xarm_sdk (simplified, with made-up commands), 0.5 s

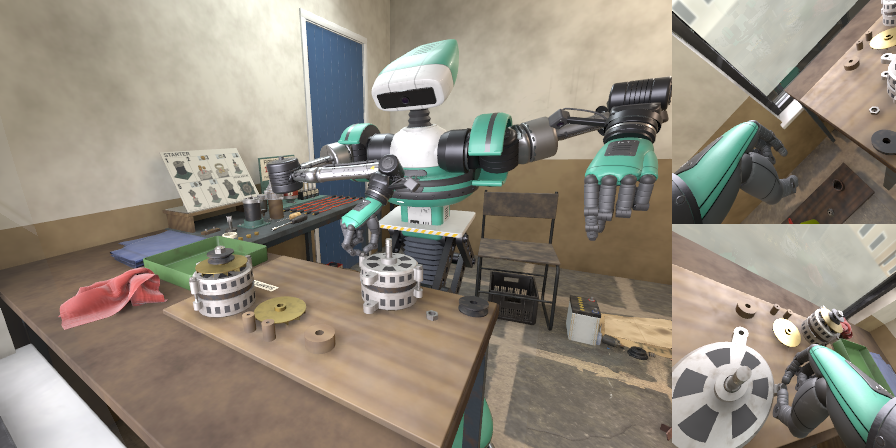R 396 -9 100, -1 2 -100, 87 -50 -2, 2, tips 17 34 106, 19 57 108, 7 45 63, -11 43 56, -22 42 51. L 399 417 221, 0 1 -100, -98 21 0, 19, tips 15 -23 124, 15 -71 125, 6 -44 74, -10 -40 66, -21 -39 60. Base. Camera 1018 360 371, -79 -56 -25, -57 82 -5
right.set_servo_cartesian([396.4, -9.4, 100.4, -179.0, -0.7, 60.2])
right.set_gripper_position(15)
right.move_thumb(17.4, 34.0, 106.3)
right.move_index(18.7, 56.7, 107.8)
right.move_middle(6.5, 44.8, 62.9)
right.move_ring(-10.6, 43.2, 56.1)
right.move_little(-22.0, 41.8, 51.3)
left.set_servo_cartesian([399.2, 416.8, 221.1, 180.0, 0.4, -101.9])
left.set_gripper_position(167)
left.move_thumb(15.1, -23.2, 124.0)
left.move_index(15.2, -70.6, 125.4)
left.move_middle(5.9, -43.6, 74.0)
left.move_ring(-9.9, -39.6, 66.0)
left.move_little(-20.9, -38.7, 59.9)
base.move(0.0, 0.0, 0.0)

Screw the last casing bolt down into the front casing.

right.set_servo_cartesian([397.1, -9.9, 99.9, -178.9, -0.4, 60.4])
right.set_gripper_position(74)
right.move_thumb(17.4, 28.9, 106.3)
right.move_index(18.9, 61.1, 107.9)
right.move_middle(6.5, 45.0, 63.2)
right.move_ring(-10.8, 43.5, 55.7)
right.move_little(-21.6, 41.7, 51.4)
left.set_servo_cartesian([399.4, 416.4, 220.8, 179.9, 0.4, -101.9])
left.set_gripper_position(170)
left.move_thumb(14.9, -22.8, 124.3)
left.move_index(15.0, -70.8, 125.3)
left.move_middle(5.8, -43.5, 73.9)
left.move_ring(-10.0, -40.0, 65.4)
left.move_little(-20.6, -38.6, 59.8)
base.move(0.1, 0.0, 0.0)
